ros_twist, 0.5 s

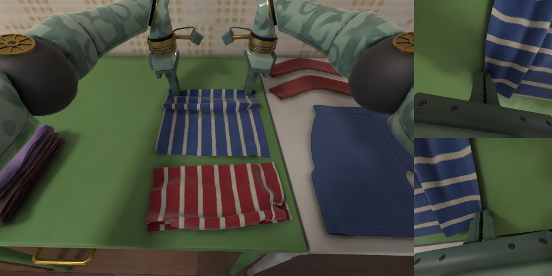R 717 -120 815, -5 11 -99, 100 0 -5, 4. L 714 91 816, -5 -12 -99, -100 1 5, 2. Base. Head 0 50. Camera 244 0 1160, 64 0 -77, 0 -100 0

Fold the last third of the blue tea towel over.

right_twist: {linear: {x: -0.018, y: -0.002, z: 0.073}, angular: {x: 0.03, y: -0.09, z: 0.00}}
right_gripper: {position: 0.000}
left_twist: {linear: {x: -0.020, y: 0.001, z: 0.073}, angular: {x: -0.02, y: -0.09, z: 0.01}}
left_gripper: {position: 0.000}
cmd_vel: {linear: {x: 0.000, y: 0.000}, angular: {z: 0.000}}
head: {pan: 0.00, tilt: 0.00}
